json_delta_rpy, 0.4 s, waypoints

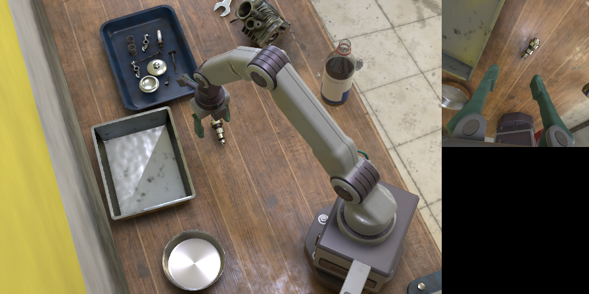R 423 -106 148, -1 0 -100, -50 -87 0, 61. Camera 1 622 1679, 22 -39 -89, -90 -43 -3

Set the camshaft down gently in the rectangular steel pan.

{"arm": {"position": {"x": 12.7, "y": -48.5, "z": -68.0}, "rotation": {"roll": -0.2, "pitch": -0.3, "yaw": -6.3}, "grip": 0.56}}
